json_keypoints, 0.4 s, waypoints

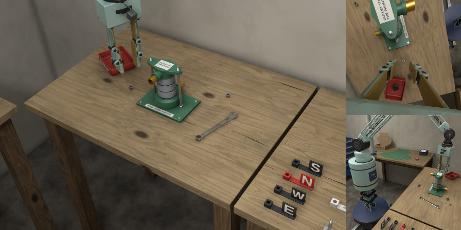R 860 163 116, -1 -1 -100, -91 41 1, 47. Camera -50 -753 997, 58 48 -66, 58 -81 -8
{"arm": {"points": [861.1, 164.4, 235.7, 890.4, 149.3, 115.5, 829.1, 177.3, 115.9]}}

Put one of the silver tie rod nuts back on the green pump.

{"arm": {"points": [859.2, 170.8, 185.6, 885.9, 164.7, 65.7, 832.8, 175.8, 65.6]}}
